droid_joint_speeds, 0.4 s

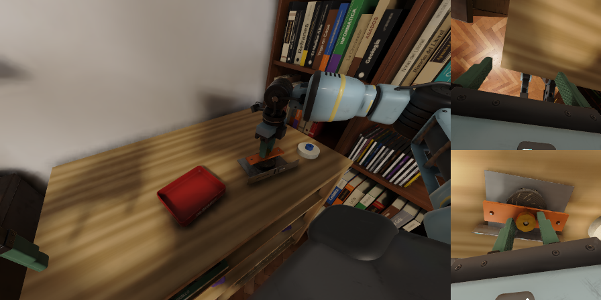R joints 139 70 -108 101 -85 85 -163, 500 -429 67, 1 0 -100, 21 -98 0, 39. L joints 135 47 -86 118 -76 97 -107, 441 193 159, 0 0 -100, 0 -100 0, 110. Torso joints 313. Base. Head -35 40. Camera 213 -49 444, 63 -44 -64, -57 -82 0

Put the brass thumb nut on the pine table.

[0.08, -0.01, -0.12, 0.00, 0.03, -0.04, 0.15, 0.62, -0.01, 0.00, 0.00, 0.00, -0.01, 0.00, 0.00, 0.00, 0.003, 0.000, 0.000, 0.000, 0.00, 0.00]
